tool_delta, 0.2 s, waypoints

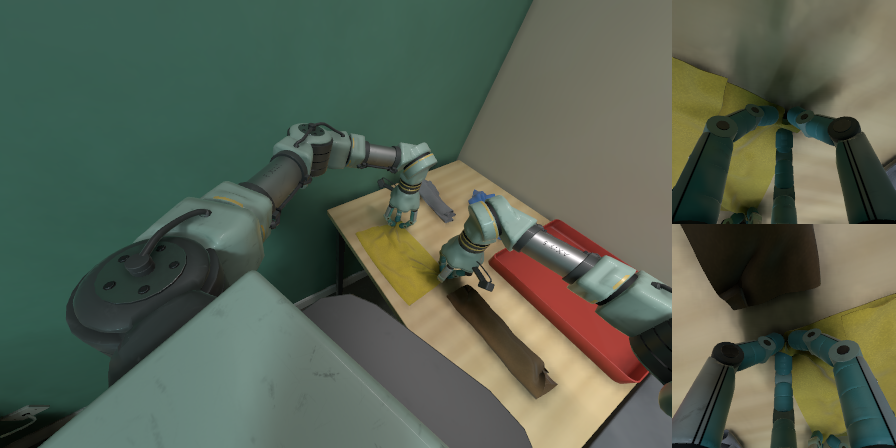R 308 575 293, -1 100 0, -94 -1 34, 8, tips 0 -9 147, 12 7 147, -12 6 147. L 205 575 483, 0 100 -1, 25 0 97, 13, tips 0 13 148, 13 -7 147, -14 -8 147. Base. Camera 591, 0 77 64, 100 0 0

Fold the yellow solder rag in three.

R500502500500500500492t500505500i495498500m504498500 L501499502500501501489t500492499i495502500m504502500 B500500500
